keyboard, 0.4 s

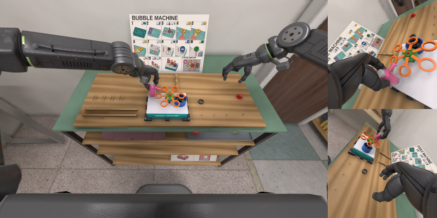R 288 361 411, -1 100 0, -93 -1 37, 46, tips 13 10 104, 20 69 105, 5 69 106, -8 34 56, -18 34 49. L -53 391 403, 1 100 1, -62 1 -79, 23, tips 12 -19 104, 19 -56 106, 6 -55 105, -9 -37 47, -18 -35 43. Base. Head 0 54. Camera 523, 0 81 58, 100 0 0

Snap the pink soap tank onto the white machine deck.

R> a1 L> f3 x18 index 1 0 0 middle 0 0 1
